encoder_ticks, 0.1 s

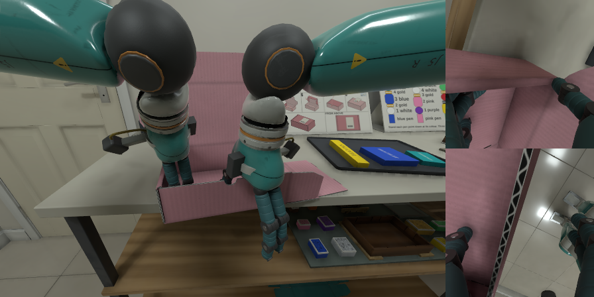R joints 80 41 -77 109 -111 79 55, 411 -41 828, 11 7 -99, -85 -51 -13, 124, tips 0 -70 147, 12 71 147, -12 71 147. L joints 83 43 -79 115 -138 95 118, 490 103 881, 55 19 -81, 72 39 58, 85, tips 0 49 146, 12 -56 146, -12 -50 147. Torso joints 469. Base. Head 0 25. Camera 198 -1 1052, 91 0 -42, 0 -100 0
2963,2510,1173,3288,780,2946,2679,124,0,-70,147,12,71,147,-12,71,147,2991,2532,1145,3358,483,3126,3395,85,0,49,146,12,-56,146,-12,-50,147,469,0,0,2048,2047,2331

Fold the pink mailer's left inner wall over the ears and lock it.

2964,2478,1168,3245,804,2982,2741,109,0,-50,151,12,70,147,-12,71,147,2989,2544,1145,3350,513,3110,3358,71,0,27,145,12,-38,146,-12,-51,147,467,0,0,2048,2047,2331
